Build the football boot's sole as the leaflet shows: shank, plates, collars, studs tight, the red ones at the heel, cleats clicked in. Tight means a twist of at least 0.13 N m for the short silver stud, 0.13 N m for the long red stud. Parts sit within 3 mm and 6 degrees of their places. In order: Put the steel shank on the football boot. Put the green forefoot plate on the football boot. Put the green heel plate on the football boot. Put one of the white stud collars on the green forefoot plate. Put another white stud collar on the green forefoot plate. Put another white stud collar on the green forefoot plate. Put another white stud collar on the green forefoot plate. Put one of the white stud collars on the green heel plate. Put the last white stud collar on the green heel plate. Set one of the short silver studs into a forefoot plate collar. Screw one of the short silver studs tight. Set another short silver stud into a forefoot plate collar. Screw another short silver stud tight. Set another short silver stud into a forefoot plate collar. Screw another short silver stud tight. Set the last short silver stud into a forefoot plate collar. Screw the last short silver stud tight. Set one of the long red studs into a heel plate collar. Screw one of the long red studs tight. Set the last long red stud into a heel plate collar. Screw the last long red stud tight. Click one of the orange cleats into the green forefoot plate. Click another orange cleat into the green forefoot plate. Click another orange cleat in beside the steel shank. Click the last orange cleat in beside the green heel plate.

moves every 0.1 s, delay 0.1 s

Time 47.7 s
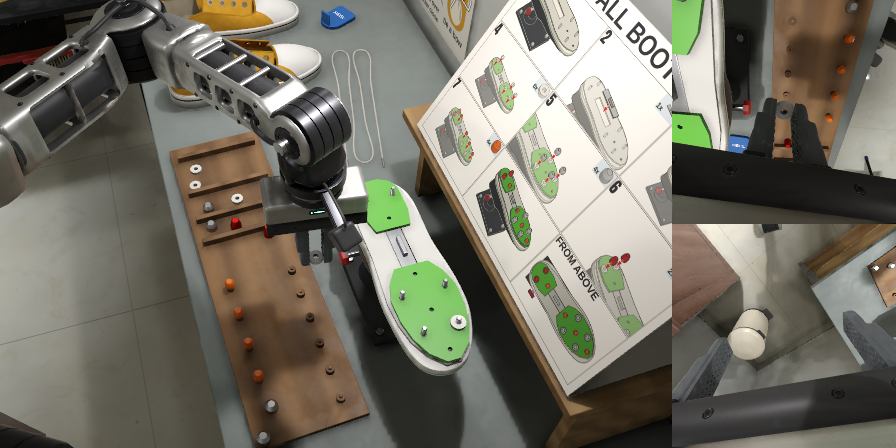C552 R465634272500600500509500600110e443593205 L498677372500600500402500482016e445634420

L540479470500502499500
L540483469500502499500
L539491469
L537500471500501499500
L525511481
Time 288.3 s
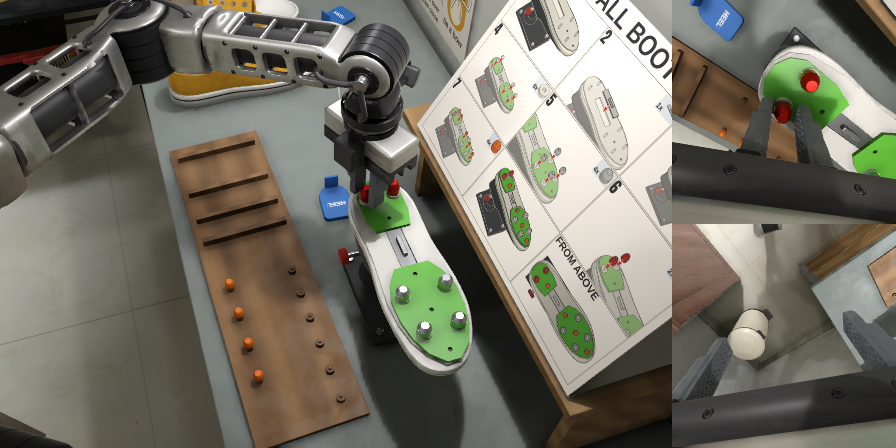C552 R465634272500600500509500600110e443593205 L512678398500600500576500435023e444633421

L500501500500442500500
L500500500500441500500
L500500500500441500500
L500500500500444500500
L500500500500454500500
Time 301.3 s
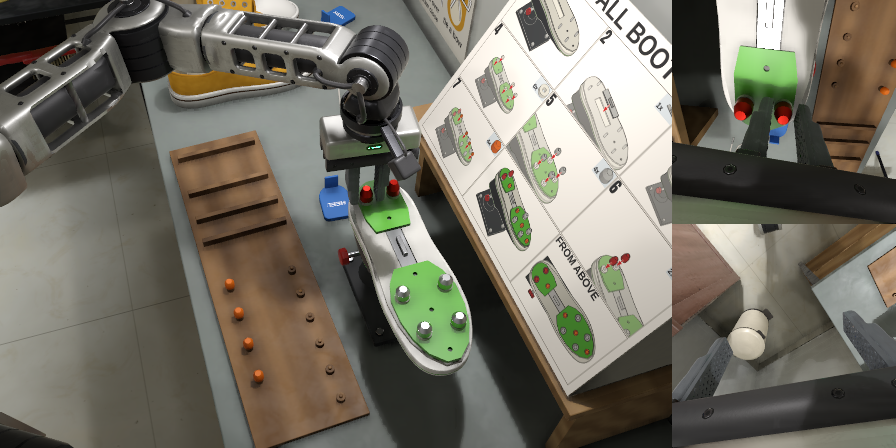C552 R465634272500600500509500600110e443593205 L512678398500600500405500470023e444633421

L500500500500442499500
L500500500500442499500
L500500500500441500500
L500500500500441500500
L500500500500442500500e499497501
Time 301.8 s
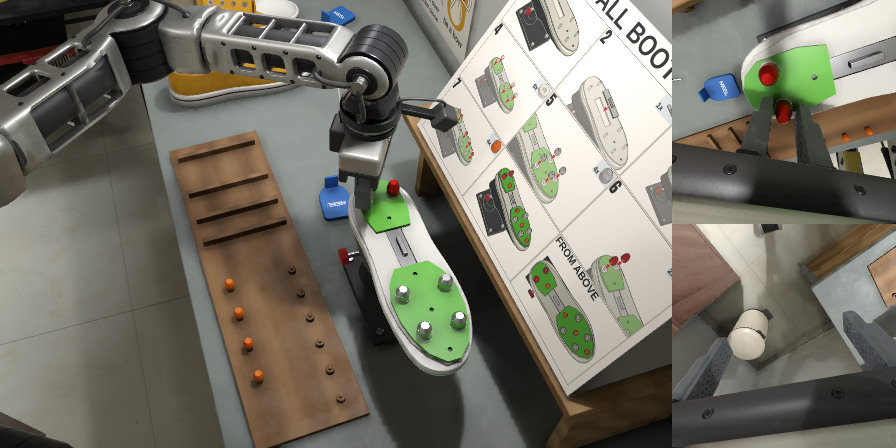C552 R465634272500600500509500600110e443593205 L512678398500600500486500401023e444634421

L500500500500442500500
L500500500500442500500
L500500500500442500500
L500500500500441500500
L500500500500441500500
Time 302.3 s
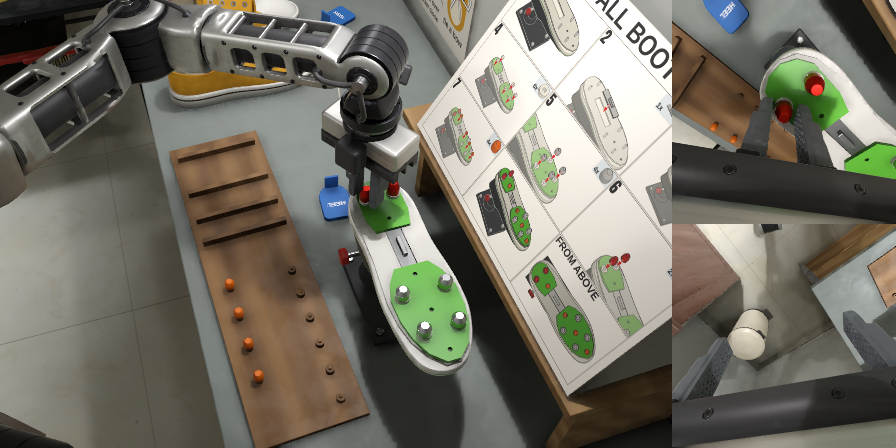C552 R465634272500600500509500600110e443593205 L512678398500600500583500444023e444633421

L500500500500442500500
L500500500500442500500
L500500500500442500500e501498500
L500500500500443500500
L500500500500454500500
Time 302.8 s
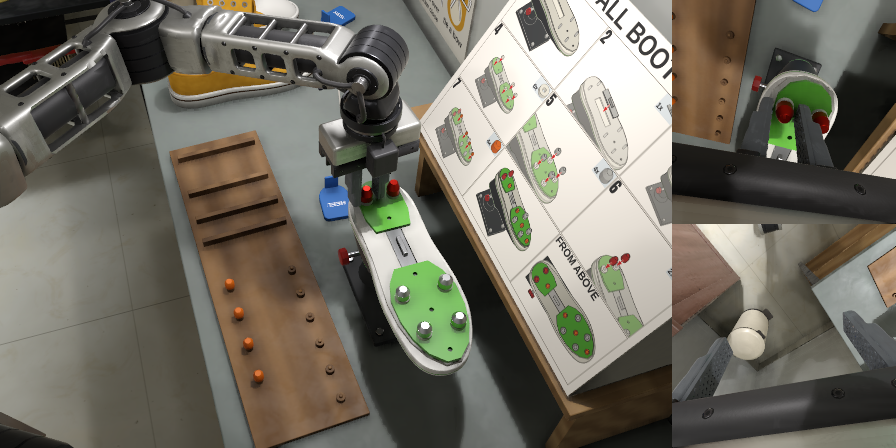C552 R465634272500600500509500600110e443593205 L512678398500600500587500550023e444634421

L500500500500467500486
L500500500500482500500
hold
hold
hold
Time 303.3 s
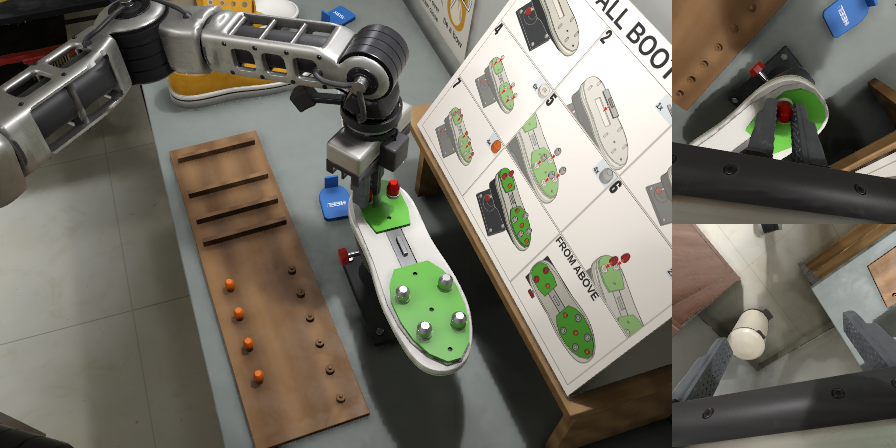C552 R465634272500600500509500600110e443593205 L512678398500600500559500581015e444634421

hold
L499500500500512500500
L499500500500525500500
L499500500500538500500
L500500500500549500500
L500500500500554500500
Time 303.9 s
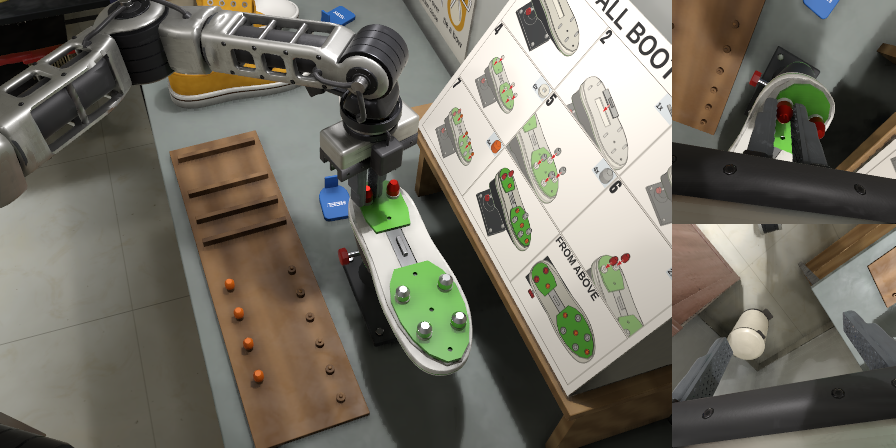C552 R465634272500600500509500600110e443593205 L512678398500600500588500548015e444634421

L500500500500554500500e499497501
L500500500500554500500
L500500500500554500500
L500500500500554500500
L500500500500554500500
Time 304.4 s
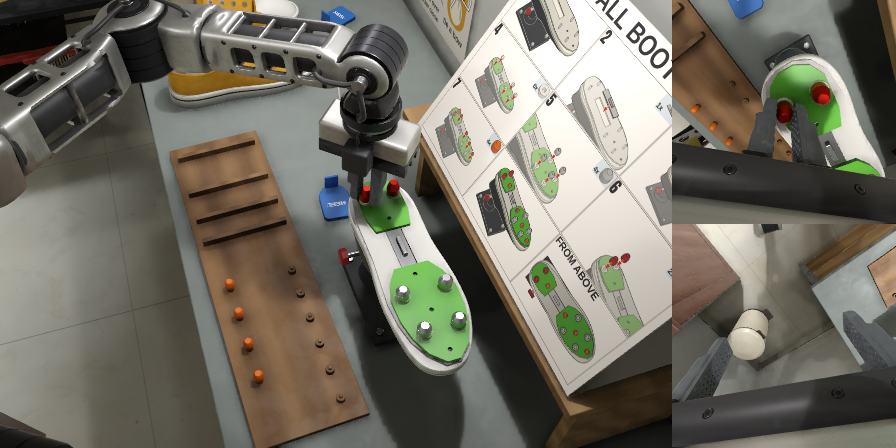C552 R465634272500600500509500600110e443593205 L512678398500600500586500448015e444633421

L500500500500554500500
L500500500500554500500
L500500500500554500500
L500500499500554500500e499497501
L500500499500554500500
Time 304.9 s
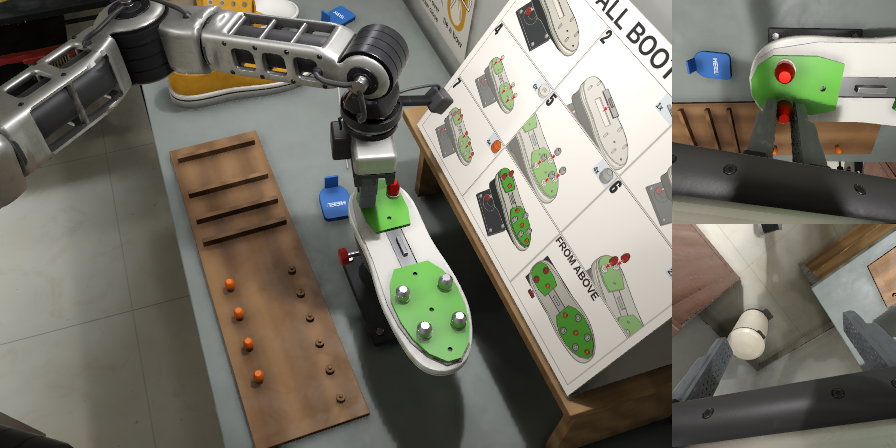C552 R465634272500600500509500600110e443593205 L512678398500600500499500400015e444634421

L500500499500554500500
L500500499500554500500
L500500499500554500500
L500500499500554500500
L500500499500554500500
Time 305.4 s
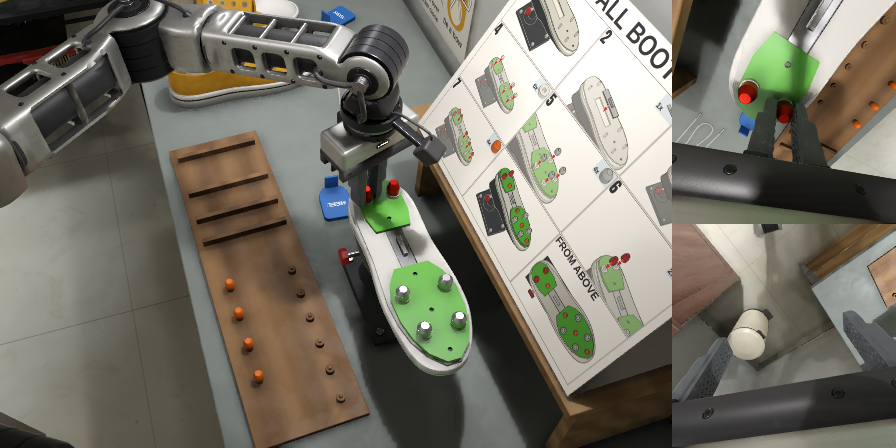C552 R465634272500600500509500600110e443593205 L512678398500600500414500449015e444633421

L500500499500555500500
L500500499500555500500
L500500499500554500500e499497501
L500500499500554500500
L500500499500555500500
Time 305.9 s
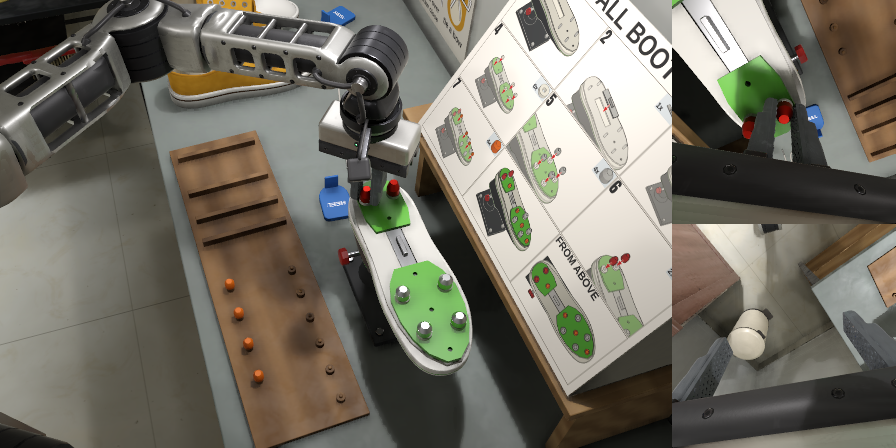C552 R465634272500600500509500600110e443593205 L512678398500600501412500548015e444633421

L500500500500553501500
L500500500500543500500
L500500500500531500500
L500500500500517500500
hold
